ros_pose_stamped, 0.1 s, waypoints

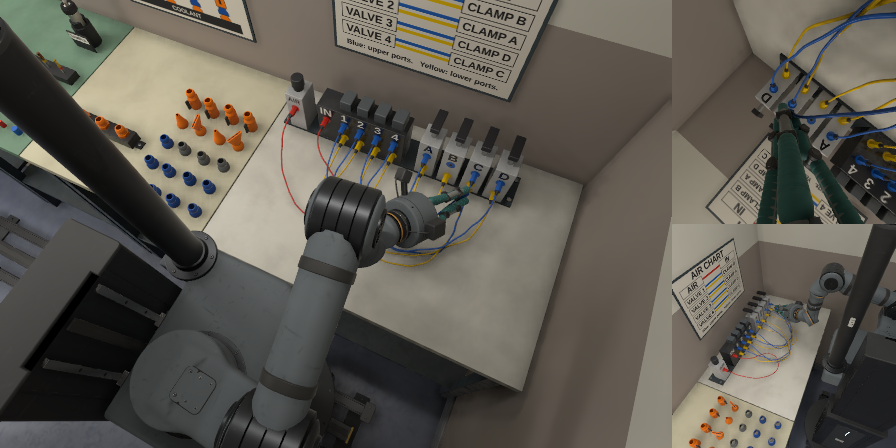R 318 561 133, 45 79 -41, -19 -37 -91, 15. Base. Camera 304 59 979, -22 35 -91, 90 43 -5
pose: {position: {x: 0.3178, y: 0.5611, z: 0.1332}, orientation: {x: -0.815, y: 0.207, z: -0.140, w: 0.523}}
gripper: {position: 0.0148}
base: {forward: 0.0000, left: 0.0000, turn_left: 0.000}

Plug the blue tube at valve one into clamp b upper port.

pose: {position: {x: 0.3012, y: 0.5836, z: 0.1334}, orientation: {x: -0.836, y: 0.112, z: -0.075, w: 0.532}}
gripper: {position: 0.0000}
base: {forward: -0.0004, left: 0.0000, turn_left: 0.000}
